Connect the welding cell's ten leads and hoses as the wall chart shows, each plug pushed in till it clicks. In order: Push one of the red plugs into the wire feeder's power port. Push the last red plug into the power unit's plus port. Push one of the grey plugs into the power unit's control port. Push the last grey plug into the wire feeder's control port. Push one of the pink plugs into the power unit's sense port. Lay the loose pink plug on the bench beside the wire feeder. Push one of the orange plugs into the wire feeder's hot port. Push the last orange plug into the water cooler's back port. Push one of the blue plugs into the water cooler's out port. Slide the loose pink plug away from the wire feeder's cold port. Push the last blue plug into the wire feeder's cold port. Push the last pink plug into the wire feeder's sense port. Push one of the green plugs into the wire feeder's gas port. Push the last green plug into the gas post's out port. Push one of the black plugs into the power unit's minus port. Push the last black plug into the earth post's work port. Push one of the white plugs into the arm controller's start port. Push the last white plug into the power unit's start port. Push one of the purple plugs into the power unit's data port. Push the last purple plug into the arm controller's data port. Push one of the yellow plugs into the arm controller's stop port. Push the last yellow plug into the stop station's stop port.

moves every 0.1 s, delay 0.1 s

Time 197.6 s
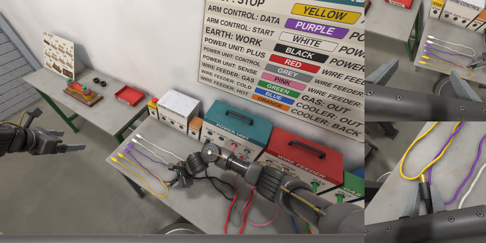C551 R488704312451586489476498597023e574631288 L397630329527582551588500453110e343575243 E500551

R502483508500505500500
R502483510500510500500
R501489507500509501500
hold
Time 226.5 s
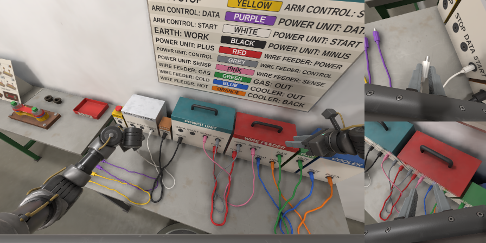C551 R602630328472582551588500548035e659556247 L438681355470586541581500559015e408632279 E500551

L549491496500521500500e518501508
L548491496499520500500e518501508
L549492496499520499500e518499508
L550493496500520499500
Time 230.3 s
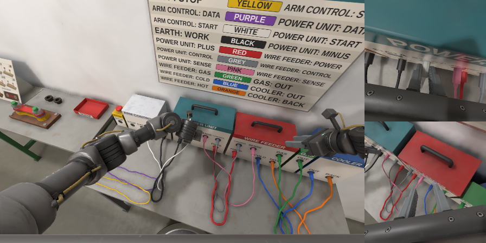C551 R602630328472582551588500548035e659556247 L512675365515587546595500470015e440614307 E500551

L500499500
L500500499501500500500
hold
L499498498
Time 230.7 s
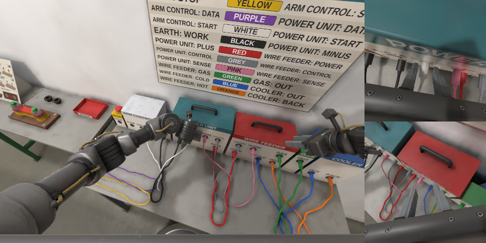C551 R602630328472582551588500548035e659556246 L512675364515587547595500470031e439614306 E500551

L497489493
L494480487
L485476483500497500500
L472477482500493500500e494516485
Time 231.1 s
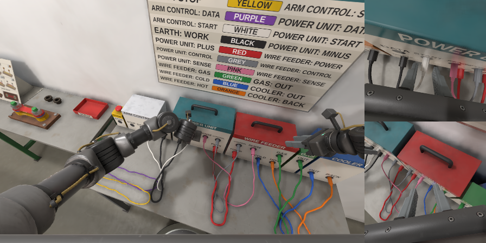C551 R602630328472582551588500548035e659556246 L510670360515587547595499470031e437616305 E500551

L458484484500488500500e496526473
L448492487500484500496e507538456
L442501489500481501500e513543443
L439506490500480501500e506536444
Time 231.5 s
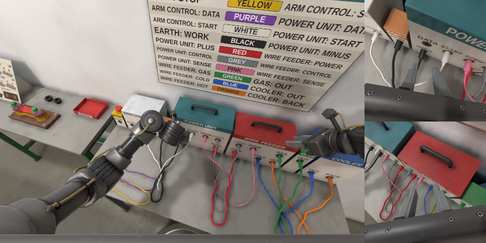C551 R602630328472582551588500548035e659556246 L493664354508587549599498488030e436627294 E500551

L438508491500479501500e490526454
L441508492500479501500e475517467
L443509492500479501500e468510476
L444510493500479501500e467505482
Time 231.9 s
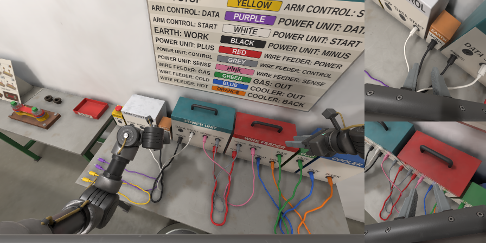C551 R602630328472582551588500548035e659556247 L468667351493587549599499517027e434639275 E500551

L445511494500480501500e469503487
L447511494500480501500e472502489
L447512494501480500500e471500490
L448512494501480500500e471498491
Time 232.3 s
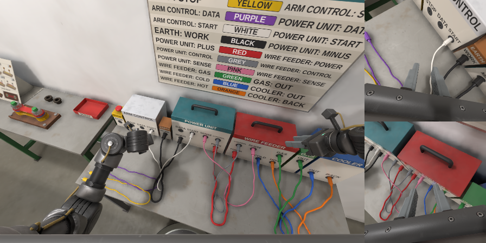C551 R602630328472582551588500548035e659556247 L443672348477587544588499547027e418640267 E500551

L447513494500480500500
L446514494500480500500
L447516494500481500500
L447516494500481501500
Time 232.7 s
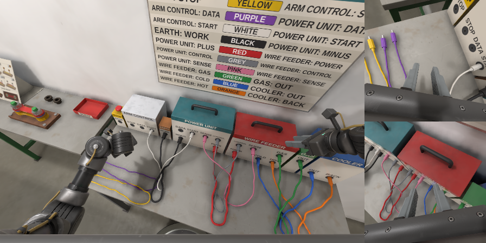C551 R602630328472582551588500548035e659556247 L421678345466587536571499570027e406638264 E500551

L446517494500480501500
L446518494500481500500
L452517495500484500500
L460516496500487500500
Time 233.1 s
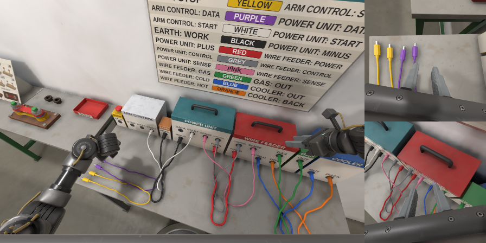C551 R602630328472582551588500548035e659556246 L402685343458587526552500585027e397635262 E500551

L471515497500490500500e484490504
L480513498500493500500e487491505
L490507499
L496502499500499500500
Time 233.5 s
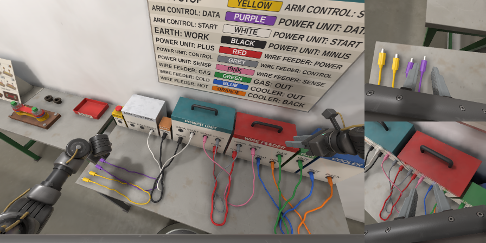C551 R602630328472582551588500548035e659556246 L391691342454587520540500591027e390631263 E500551

hold
hold
L499515502500499500500
L497528504
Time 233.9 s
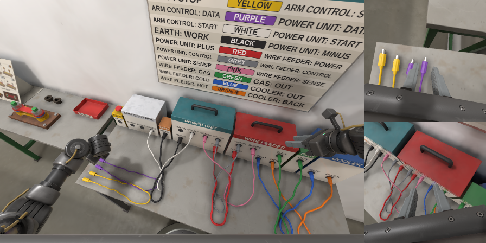C551 R602630328472582551588500548035e659556247 L390693342454587520540500592027e389630265 E500551

L495529504500499500500
L497522502
L500515500
L501510499
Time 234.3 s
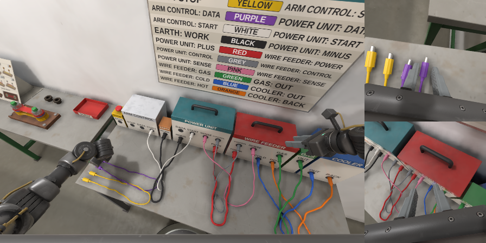C551 R602630328472582551588500548035e659556246 L389703343454587519539500592027e387627268 E500551

L501507499
L501504500
L500502500
hold
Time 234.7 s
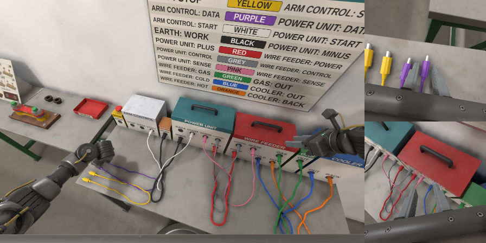C551 R602630328472582551588500548035e659556247 L389705343454587520539500592027e387627269 E500551

hold
L500500500500500500473
hold
hold
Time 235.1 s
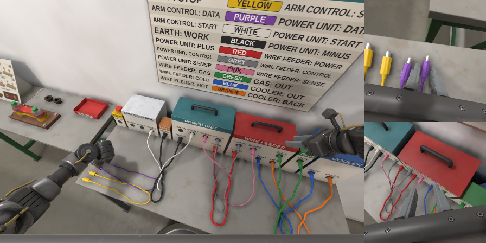C551 R602630328472582551588500548035e659556247 L389705343454587520539500592016e387627269 E500551

hold
L500499500
L501493500
L503486500
L509481500500503500500
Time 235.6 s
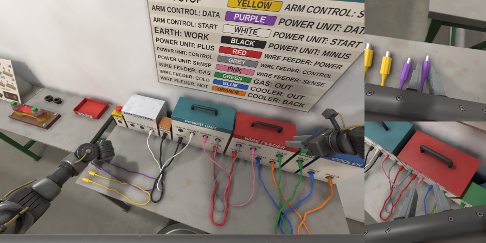C551 R602630328472582551588500548035e659556246 L390703343454587520539500592015e387627268 E500551

L516477501500507500500
L526474502500512500500
L535473503500515500500
L542475504500518500500e515508501
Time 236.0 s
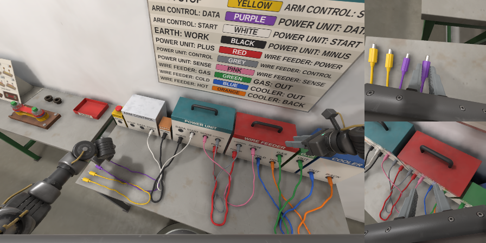C551 R602630328472582551588500548035e659556247 L396695343457587524548499588015e388629265 E500551

L546478505500519500500
L546481506500519501500
L547485505499519500500
L546486505500520500500
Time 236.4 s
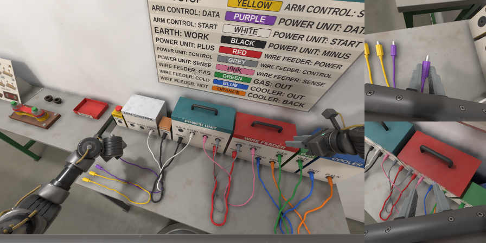C551 R602630328472582551588500548035e659556247 L414685345464586535569500572015e395633266 E500551

L545488505500520500500
L545489505500520500500
L546490505500520500500
L546491506500520500500
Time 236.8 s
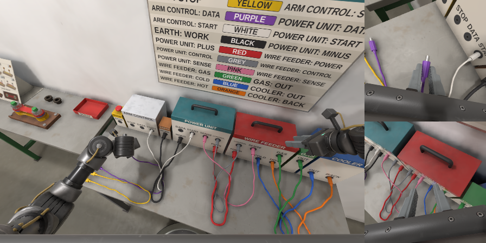C551 R602630328472582551588500548035e659556247 L433680347475587543587500550015e402635269 E500551

L546493506500520499500e516497516
L546493506500519499500e515495520
L547493506500519500500e515494521
L548494507499520500500e515492523
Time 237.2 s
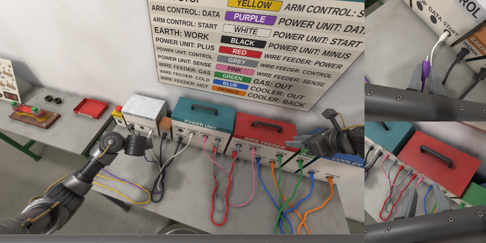C551 R602630328472582551588500548035e659556247 L454676350490586549598500520015e410633277 E500551

L549495508499520499500
L550496509500520499500
L551497510500519499500
L547498512500518500500
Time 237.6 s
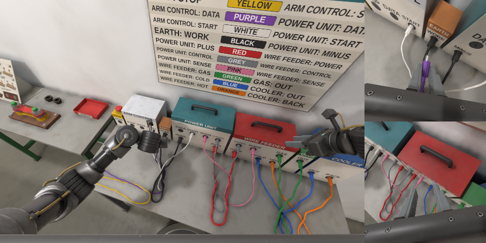C551 R602630328472582551588500548035e659556247 L473674353503587550600500495015e414630285 E500551

L542500513500516500500
L532501513500511499500
L524502512500507499500e512488517
L515503511
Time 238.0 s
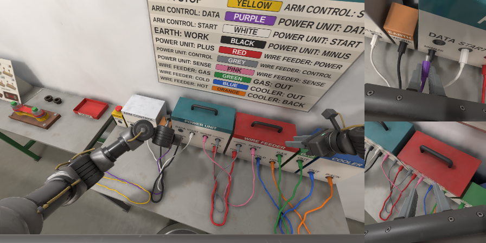C551 R602630328472582551588500548035e659556246 L491674359514587548596500472015e422623297 E500551

L509503510
L504502506
hold
hold
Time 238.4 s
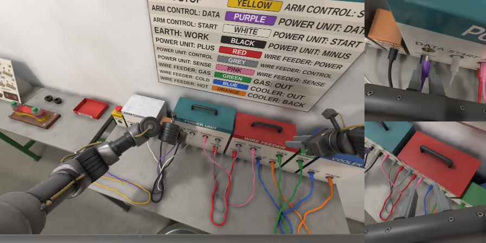C551 R602630328472582551588500548035e659556246 L495675362515587548596500471015e425621299 E500551

hold
hold
hold
L499500500
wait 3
L500499502
L501499504
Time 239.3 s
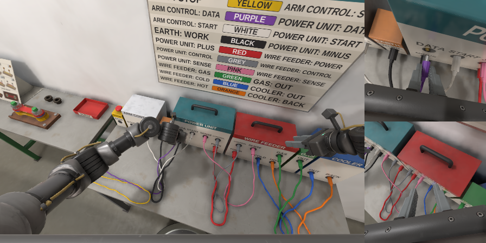C551 R602630328472582551588500548035e659556247 L494675363515587548596500471015e424621299 E500551

L501499506
L502500507500501500500
L502500507
L502499507
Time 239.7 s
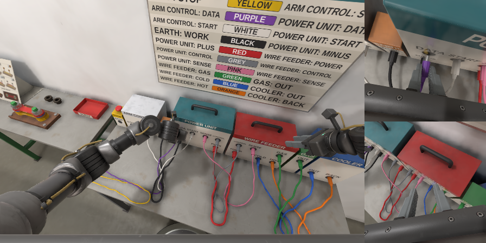C551 R602630328472582551588500548035e659556246 L495675365515587548595500470015e426620301 E500551

L502499504
hold
hold
L502499507
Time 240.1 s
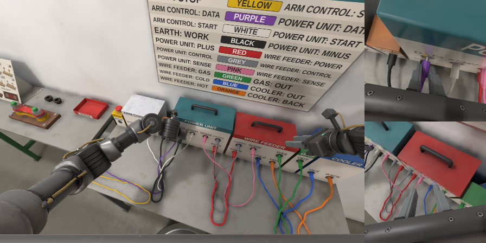C551 R602630328472582551588500548035e659556247 L496675366515587547595500470015e426620301 E500551

L503499512
L503499512
L503499510
hold
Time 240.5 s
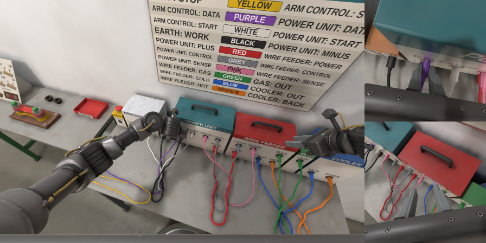C551 R602630328472581551588500548035e659556247 L496676369515587547595500469015e428618303 E500551

hold
L500499503
L499499500501499500516
hold
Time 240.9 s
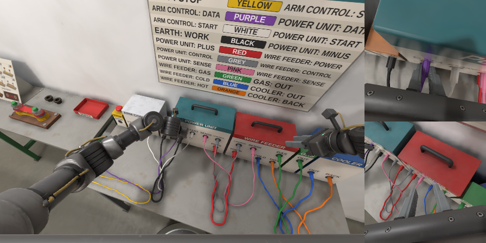C551 R602630328472582551588500548035e659556247 L496675369515587547595500470015e428618303 E500551

hold
hold
L499498497
L498489493
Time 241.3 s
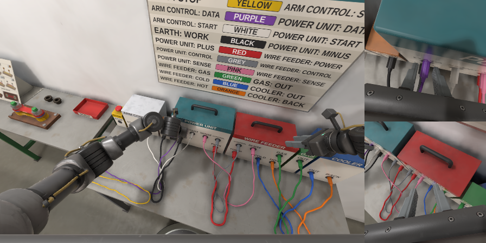C551 R602630328472582551588500548035e659556247 L496675368514587547595500470031e428619302 E500551

L495480487
L486476482500497500500e496509490
L477478480500494500500
L471485483500491500500
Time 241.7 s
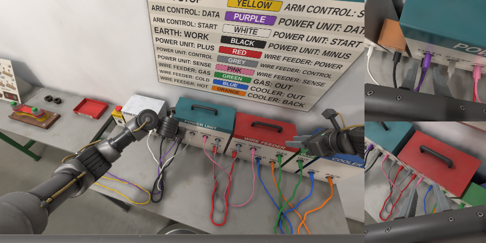C551 R602630328472582551588500548035e659556246 L492667363514587548596500473031e426621299 E500551

L471493487500490500500
L474497490500490500500e512521475
L471499490500489500496e526532457
L460503486499485501500e526535446
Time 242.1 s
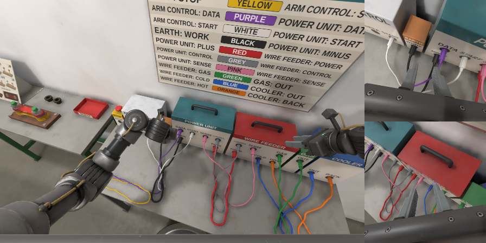C551 R602630328472582551588500548035e659556246 L481664357508586550599499485031e428628291 E500551

L450507483499482501500e508528449
L448507483500480501500e486518461
L449508485500480501500e473512469
L450509486500480501500e469507476
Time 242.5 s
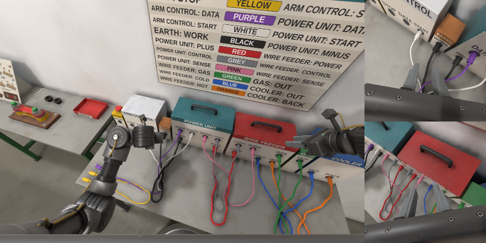C551 R602630328472582551588500548035e659556247 L459667351493587549599500514027e429641269 E500551

L452511487500481501500e470504482
L454511487501481500500e471501485
L454511487501481500500
L454511487500481500500
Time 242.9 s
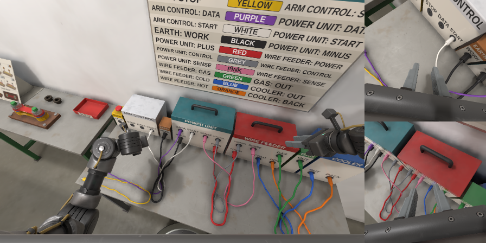C551 R602630328472582551588500548035e659556246 L442671346482587546593500537027e420642263 E500551

L454513488500481500500
L454514488500481500500
L454514488500481501500
L454515488500481501500
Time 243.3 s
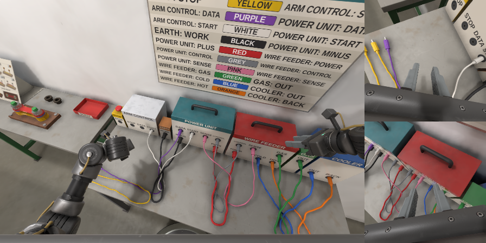C551 R602630328472582551588500548035e659556247 L424676341470587540579500561027e408641258 E500551

L453517487500482500500
L452517487500482500500
L453518488500482500500
L459518489500485500500
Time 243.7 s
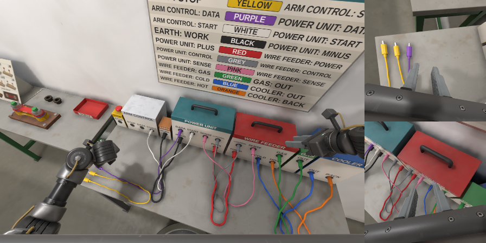C551 R602630328472582551588500548035e659556247 L404683336460587530560500580027e397637253 E500551

L467516491500488500500
L476514493500491500500
L484512496500493500500
L492507498
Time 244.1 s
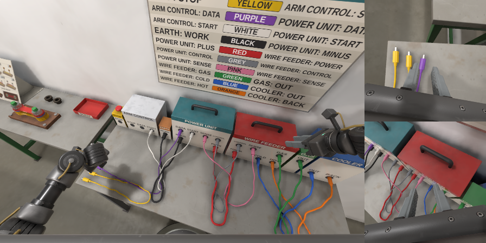C551 R602630328472582551588500548035e659556247 L390690332455587523545500589027e388633251 E500551

L498502500
hold
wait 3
L501500500
hold
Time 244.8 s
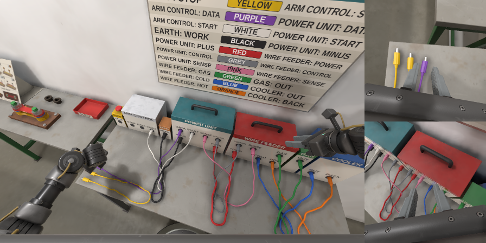C551 R602630328472582551588500548035e659556247 L390691332455587522544500590027e387633252 E500551

hold
hold
L497514503500501500500e488490512
L494527505
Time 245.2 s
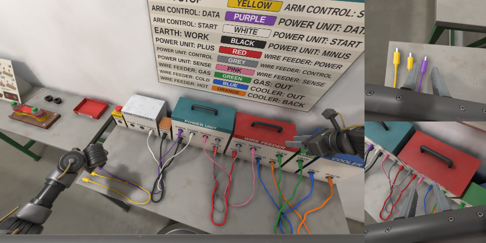C551 R602630328472582551588500548035e659556247 L390691332456587522545500589027e387633252 E500551

L492528504500501500500
L497522501500501500500
L500515499
L501510499
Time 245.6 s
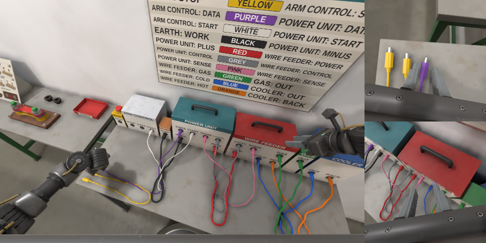C551 R602630328472582551588500548035e659556246 L389702333455586523546500589027e381627258 E500551

L500507499
L500504500
hold
L500501500
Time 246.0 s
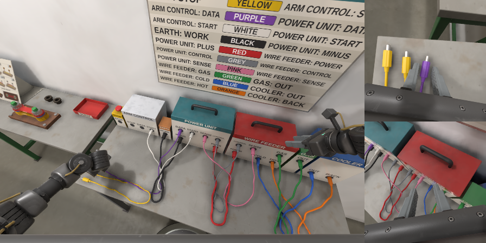C551 R602630328472582551588500548035e659556246 L388704333455586523546500589027e381626259 E500551

L500500500500500500473
hold
hold
hold
